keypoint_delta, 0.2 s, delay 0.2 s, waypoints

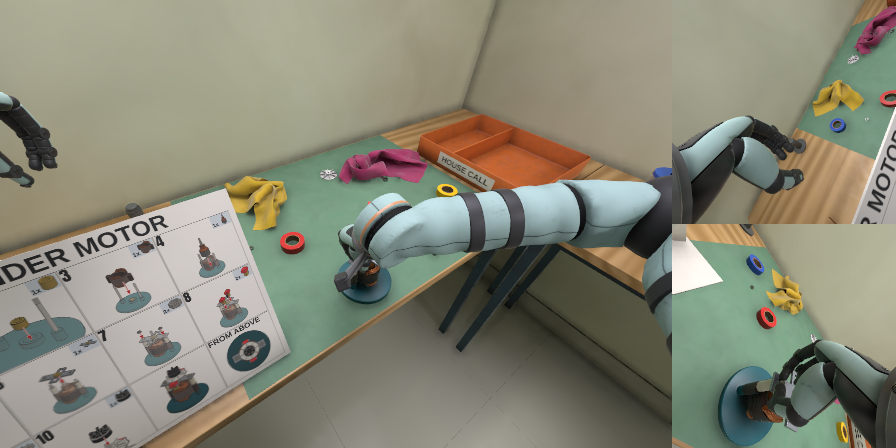R 47 415 337, 17 98 8, -45 1 89, 1, tips 15 29 90, 17 48 91, 5 37 55. L -344 180 276, 0 100 0, 22 0 -98, 23, tips 13 -22 104, 20 -57 105, 5 -57 106. Base. Camera 507, 1 69 73, 100 -2 0

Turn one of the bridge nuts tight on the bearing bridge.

R500501515490499469517499463t501506498i500493497m500500498 L501500500498500505500500496i500500500m500500500 B500501500
